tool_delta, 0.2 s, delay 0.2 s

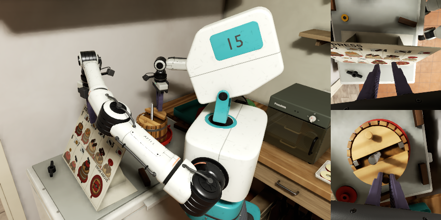R -10 662 1254, 0 100 1, -33 0 95, 17. L -263 538 881, 1 100 0, 76 -1 -65, 30. Base. Camera 861, 2 47 88, 100 -4 0

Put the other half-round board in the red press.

R502499502500500500492 L500500500500500500500 B500500500
